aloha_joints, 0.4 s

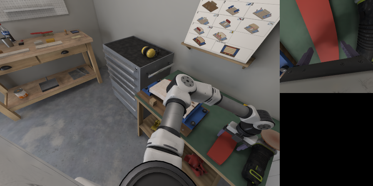R joints -5 95 107 93 85 73 122, 657 -340 41, 0 1 -100, -48 -88 0, 91. Torso joints 669. Base. Head 22 45. Camera 246 30 663, 66 27 -71, 37 -93 0
[-0.094, 1.663, 1.875, 1.631, 1.491, 1.268, 2.131, 0.83, 0.669, 0.000, 0.000, 0.000, 0.384, 0.784]

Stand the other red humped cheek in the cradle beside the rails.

[-0.091, 1.653, 1.886, 1.626, 1.505, 1.254, 2.127, 0.83, 0.669, 0.000, 0.000, 0.000, 0.382, 0.784]
